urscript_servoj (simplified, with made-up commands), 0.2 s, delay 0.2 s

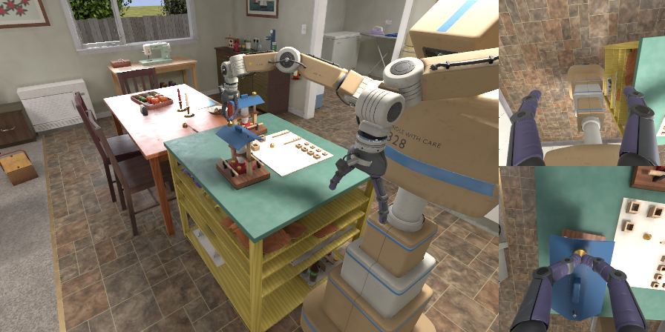R joints -51 132 -17 41 -39 62 -92, 328 -745 270, 1 -13 -99, -100 -10 0, 0, tips 0 -9 146, 0 6 146. L joints 139 -13 -132 74 -49 59 -89, 408 43 344, 0 0 -100, 0 -100 0, 126, tips 0 75 146, 0 -74 147. Torso joints 567. Base. Camera 892 342 768, -44 -72 -53, -85 53 -2
right: servoj([-0.8888, 2.2977, -0.2882, 0.7213, -0.6844, 1.0838, -1.6082])
right: rq_move(255)
right: set_thumb([0.000, -0.009, 0.146])
right: set_index([0.000, 0.006, 0.146])
left: servoj([2.4316, -0.2250, -2.2984, 1.2891, -0.8481, 1.0368, -1.5503])
left: rq_move(0)
left: set_thumb([0.000, 0.075, 0.146])
left: set_index([0.000, -0.074, 0.147])
set_torso([0.567])
set_base([0.000, 0.000, 0.0000])

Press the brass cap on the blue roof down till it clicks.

right: servoj([-0.8347, 2.2892, -0.2795, 0.8065, -0.7200, 1.0170, -1.6209])
right: set_thumb([0.000, -0.004, 0.144])
right: set_index([0.000, -0.002, 0.143])
left: servoj([2.4333, -0.2260, -2.2985, 1.2873, -0.8485, 1.0395, -1.5506])
